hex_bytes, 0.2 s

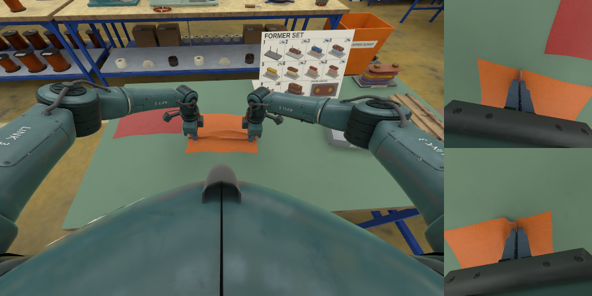R 122 565 445, 1 100 0, -2 0 -100, 2. L -115 565 454, 1 100 0, 3 0 100, 2. Base. Head 0 55. Camera 1418, 0 82 57, 100 0 0

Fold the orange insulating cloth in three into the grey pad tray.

7FF7FB7FF800800800F4D800800800800800800F49800800800800800
